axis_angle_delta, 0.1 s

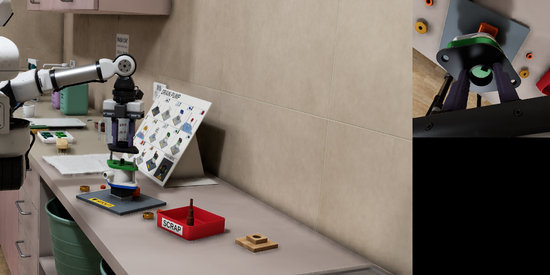R 636 215 1094, 1 0 -100, 77 -63 1, 35. Base. Camera -60 -1390 1434, 51 84 -18, 86 -51 6

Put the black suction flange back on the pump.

position: 0.0 0.0 -0.3; gripper: 0.0
